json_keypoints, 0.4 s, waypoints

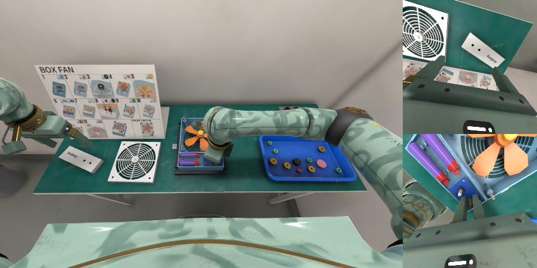R 356 -57 73, 0 0 -100, 91 -42 0, 14. L 387 430 142, 0 0 -100, 2 100 0, 110. Base. Camera 153 -1 563, 53 -1 -85, -2 -100 0
{"right": {"points": [356.5, -56.6, 192.8, 340.5, -49.3, 72.8, 371.7, -63.9, 72.7]}, "left": {"points": [387.0, 430.7, 262.2, 388.0, 495.2, 141.9, 385.1, 365.3, 142.4]}, "base": [0.0, 0.0, 0.000]}

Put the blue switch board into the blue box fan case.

{"right": {"points": [355.3, -56.5, 187.0, 346.8, -52.3, 67.0, 364.9, -60.8, 67.1]}, "left": {"points": [387.0, 430.5, 262.3, 388.0, 495.1, 142.1, 385.1, 365.1, 142.5]}}
